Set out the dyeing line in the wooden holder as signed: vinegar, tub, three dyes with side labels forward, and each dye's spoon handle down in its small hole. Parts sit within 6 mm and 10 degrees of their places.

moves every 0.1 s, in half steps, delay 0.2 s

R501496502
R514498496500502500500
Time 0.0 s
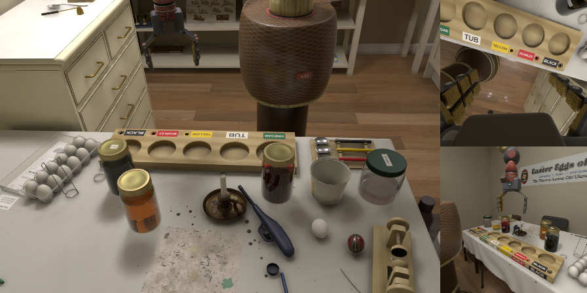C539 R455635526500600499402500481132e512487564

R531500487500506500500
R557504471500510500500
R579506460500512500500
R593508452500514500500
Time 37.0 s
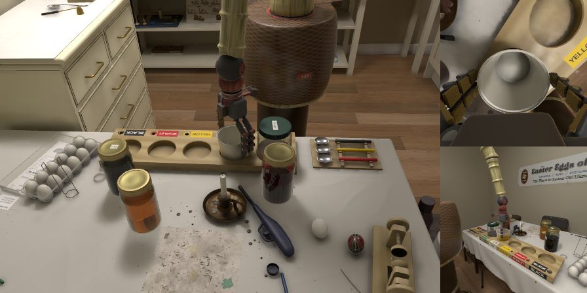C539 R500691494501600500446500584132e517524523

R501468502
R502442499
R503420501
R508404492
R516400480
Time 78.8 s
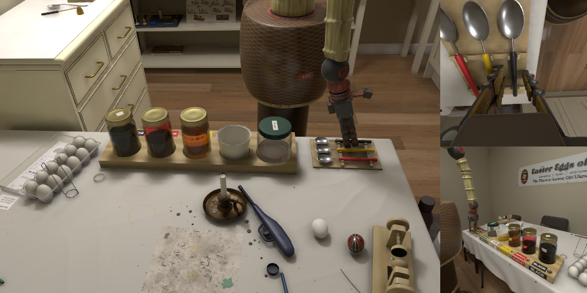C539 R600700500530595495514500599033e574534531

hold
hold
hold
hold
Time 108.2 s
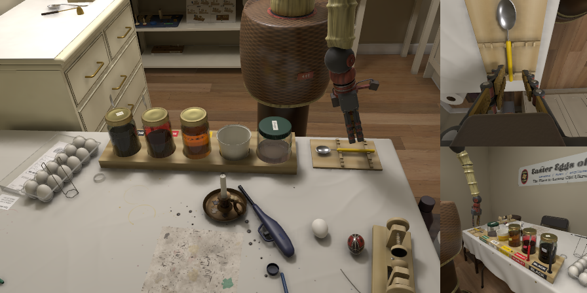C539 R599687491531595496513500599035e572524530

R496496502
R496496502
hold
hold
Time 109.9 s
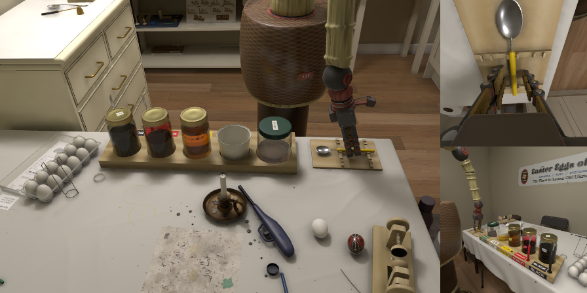C539 R599700488531595496515499599035e572535525

R499496503
hold
hold
hold
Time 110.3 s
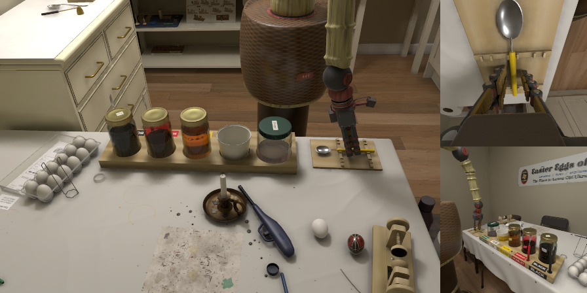C539 R599700488531595496515499599022e572535525

hold
hold
hold
hold
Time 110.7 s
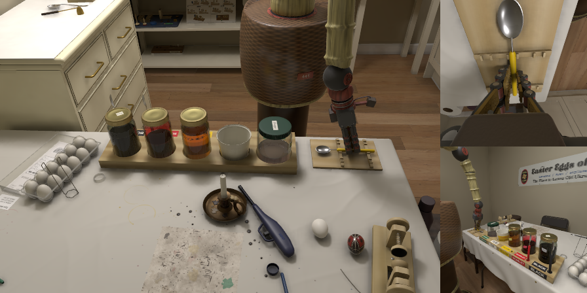C539 R599700488531595496515499599011e572535525

R498494501
R498482501
R498466501
R498452501
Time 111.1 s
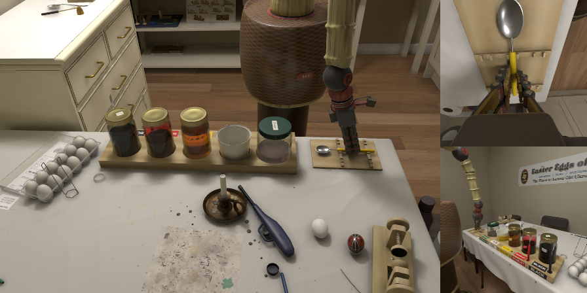C539 R599700488531595496515499599011e572534525

R499444503
R498450501
R499464503e501476506
R498482501
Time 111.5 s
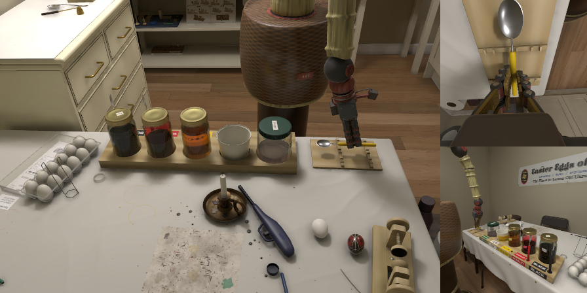C539 R599690488530595496515500599011e572526527

R499492503
hold
hold
hold
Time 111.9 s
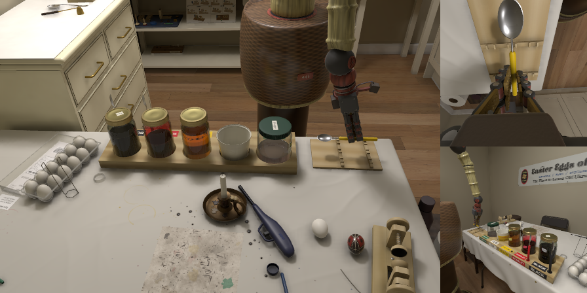C539 R599687488531595496515499599011e572524528

R483492516496498506500
R467486534495498513500
R445478556494496522500
R433474568494496527500
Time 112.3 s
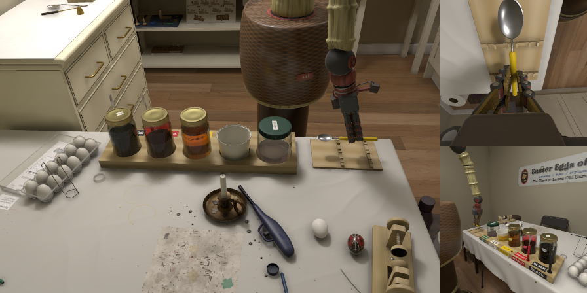C539 R597687490528596495514501599011e571522531

R426474572494494531500
R426476571493494535500
R426478562495494539500
R424482552497494540500
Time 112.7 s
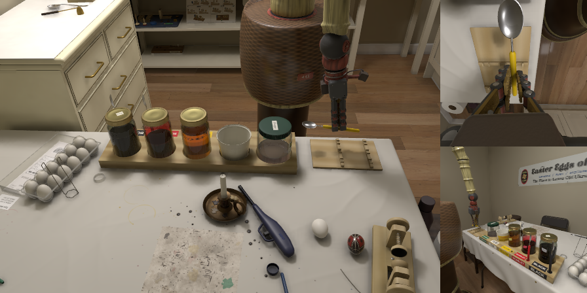C539 R584682503511599491511508599011e572513537

R417486546502494540500
R406488544502494540500
R395486540500494541500
R387486537500494541500
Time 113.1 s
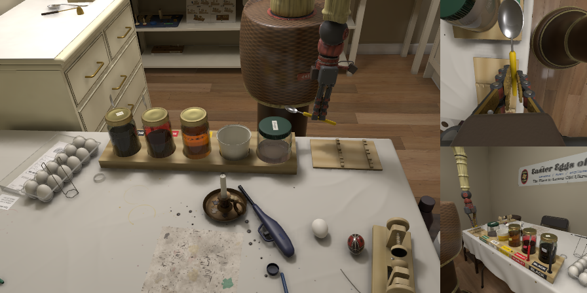C539 R569679513485598490504511599011e577507526

R384488534499494539500
R382490528500494537500
R381492522500494535500
R382492518500496535500
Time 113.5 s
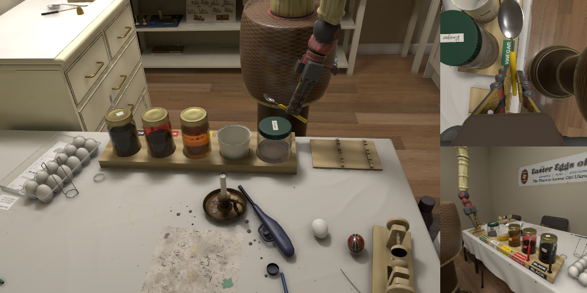C539 R547677519461592488497511599011e574510520

R382492513499496533500
R382492513500496530500
R381494511500496530500
R381494511499496533500
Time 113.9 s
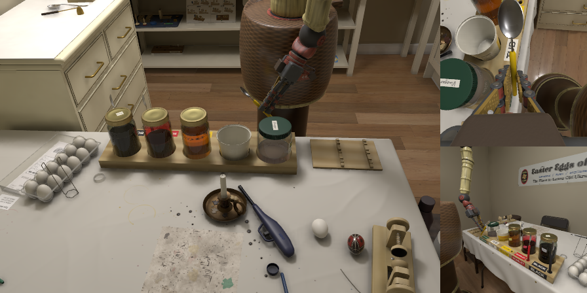C539 R524675522443581487492510599011e561518515

R382494509499494538500
R384494508499494538500
R384494508499494538500
R384494508499494538500
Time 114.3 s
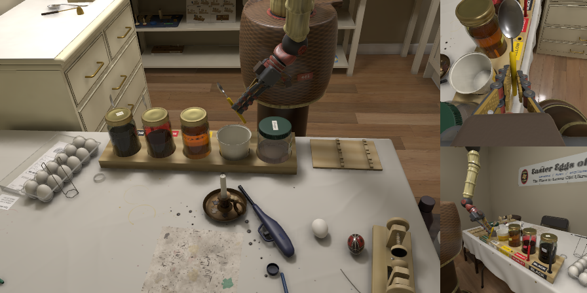C539 R500674524427567485486508599011e544529512

R385496510500494537500
R388498506499496533500
R399504504499496533500
R415510499500496530500
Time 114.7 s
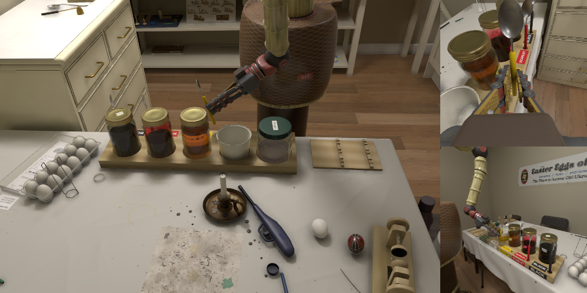C539 R477674525414548482481503598011e524542514

R444516496500496522500
R470518491499498513500
R491514493
hold
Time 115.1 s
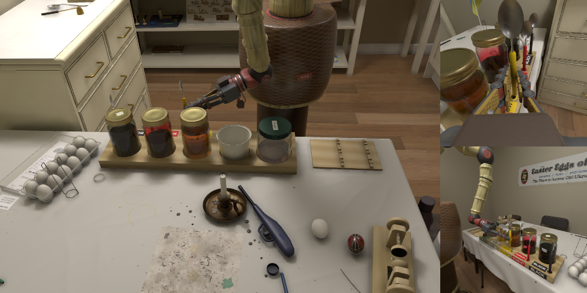C539 R462676525408533480479500598011e513554517

hold
hold
hold
hold
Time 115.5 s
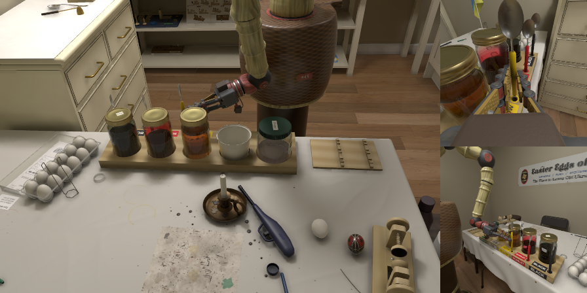C539 R461678524407531480479500598011e512556517

hold
R503496503
hold
hold
hold
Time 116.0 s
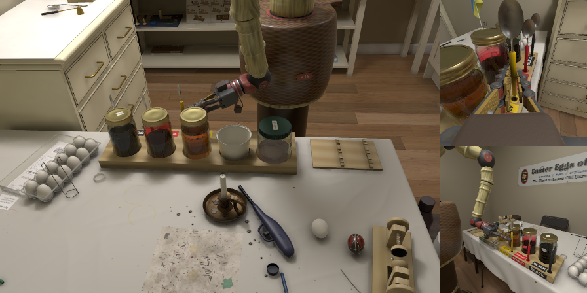C539 R461678524407531480479500598011e513556517

R503506501
R506514499
R506520499
R503518501
R501518502
